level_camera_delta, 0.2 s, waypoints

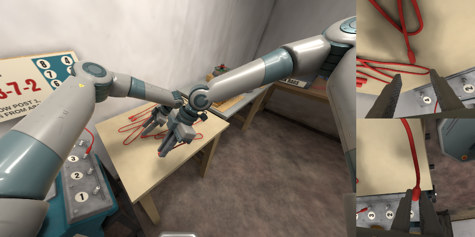R -63 410 280, -50 84 -18, 35 0 -94, 14. L -194 502 491, -70 71 -9, 13 0 -99, 56. Base. Head 0 40. Camera 573, 0 65 76, 100 0 0

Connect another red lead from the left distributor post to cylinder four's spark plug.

R500500500500500500486 L498505500500499500500 B500500500 E500500
